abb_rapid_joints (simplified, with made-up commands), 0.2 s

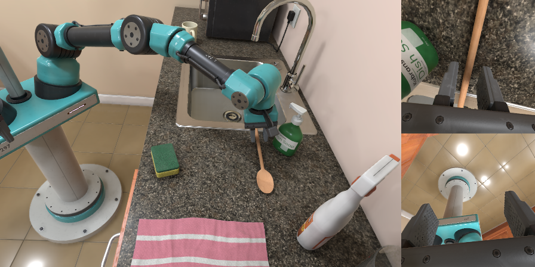R joints -15 16 104 -21 67 25, 542 -246 1136, 0 0 -100, 0 -100 0, 94. L joints -1 66 36 -23 67 -53, 883 312 948, 22 2 -98, -83 -52 -20, 29. Camera 995 -255 1475, -35 61 -71, 82 57 8
T_ROB_R: MoveAbsJ [-15.2,16.2,104.0,-21.1,66.7,24.8], v10, fine, tool0;
T_ROB_R: g_MoveTo 94.0;
T_ROB_L: MoveAbsJ [-1.0,65.8,35.5,-23.0,67.1,-52.7], v10, fine, tool0;
T_ROB_L: g_MoveTo 28.8;

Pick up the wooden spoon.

T_ROB_L: MoveAbsJ [-0.9,65.7,36.4,-23.0,65.9,-52.2], v30, fine, tool0;
T_ROB_L: g_MoveTo 20.2;
